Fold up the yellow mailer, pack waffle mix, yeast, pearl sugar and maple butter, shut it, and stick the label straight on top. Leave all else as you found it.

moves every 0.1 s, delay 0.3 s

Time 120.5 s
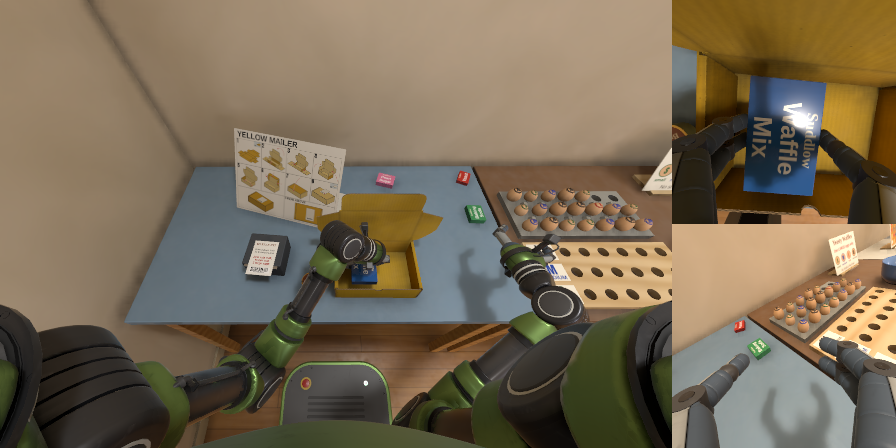C556 R623639333555541573577509437076t500453646i512546647m488546646e545656234 L523674332500597524600500500070t500543645i512456647m488456647e457656256

L499510498
hold
hold
hold
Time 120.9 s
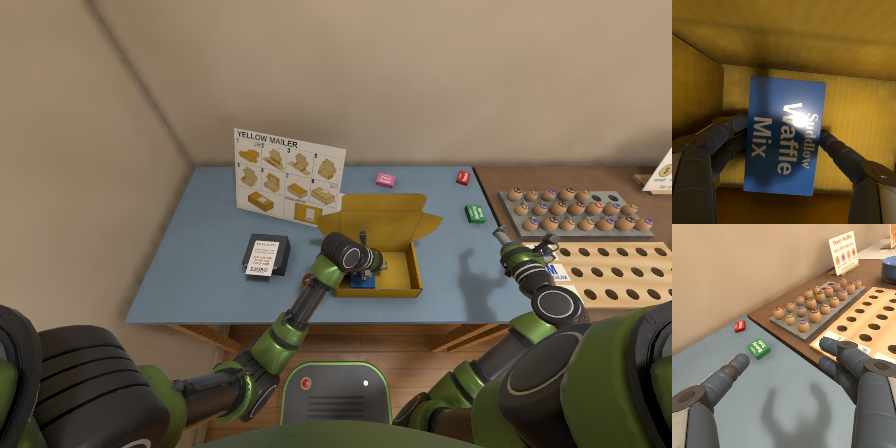C556 R623639333555540573577509437076t500453646i512546647m488546646e545656234 L522682332500597524600500500070t500543645i512456647m488456647e455656253

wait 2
R508501512497501503500t500503500i500498500m500498500 L499489500t500495500i500504500m500504500
R517503527494503506500t500510500i500493500m500492500 L499476500t500499500i500500501m500500501
R529505545488505512500t500504500i500497500m500497500 L500458500501500499500t500502500i500499500m500498500
R538507558482508518500t500498500i500500499m500501500 L499443499503501498500t500503500i500498500m500498500
